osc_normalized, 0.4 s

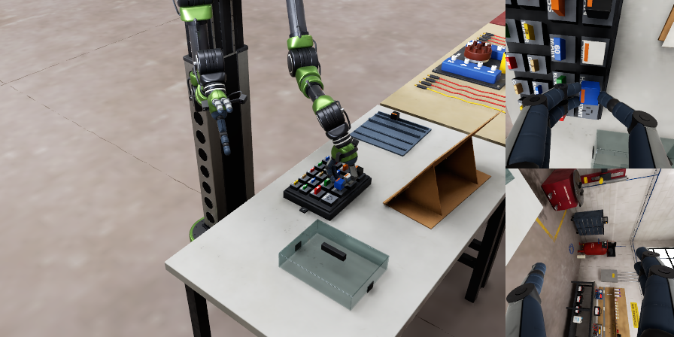R 504 -469 1258, 85 -49 -17, 15 -8 99, 126, tips 0 -75 146, 12 74 147, -12 74 147. L 594 -67 917, -7 -1 -100, 99 9 -7, 22, tips 0 19 144, 12 -20 145, -12 -20 146. Base. Camera 1425 -1189 1966, -61 54 -58, 68 73 -4

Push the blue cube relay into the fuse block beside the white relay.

[0.000, 0.000, 0.000, 0.000, 0.000, 0.000, -1.00, 0.000, 0.000, 0.000, 0.000, 0.000, 0.000, 0.000, 0.000, 0.000, -0.005, 0.000, -0.031, 0.000, 0.000, 0.000, 0.89, 0.000, 0.000, 0.000, 0.000, 0.000, 0.000, 0.000, 0.000, 0.000, 0.000, 0.000, 0.000]
